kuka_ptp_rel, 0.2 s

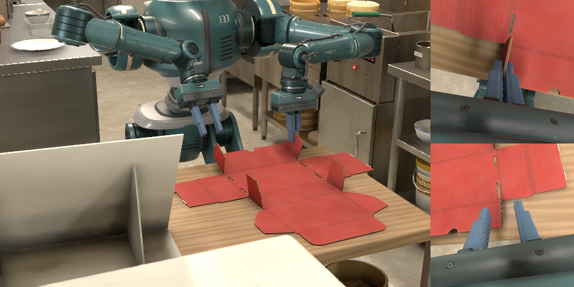R joints 113 34 -112 137 -126 76 -76, 412 -90 108, 65 7 -76, 11 -99 0, 34. L joints 88 40 -88 113 84 -90 77, 426 133 62, 9 0 -100, 7 -100 1, 2. Torso joints 334. Base. Camera 1891 -652 680, -87 34 -36, 36 93 0

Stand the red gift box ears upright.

L: PTP_REL {A1 -0.51, A2 -2.90, A3 1.02, A4 -8.48, A5 7.33, A6 -3.23, A7 -4.49}
L: GRIP(0.2)
